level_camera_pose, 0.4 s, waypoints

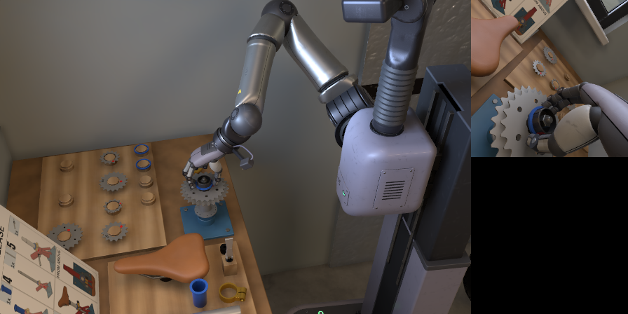R -79 903 952, -1 100 3, -100 -1 -5, 38, tips 13 15 105, 20 65 105, 5 65 106, -8 35 52. Base. Camera 1044, 0 65 76, 100 1 0
R480726488499600503400499495038t500500500i500500500m500500500r500500500 B500500500

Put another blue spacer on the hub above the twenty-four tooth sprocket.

R480727488499600503400499495043t500496500i500504500m500503500
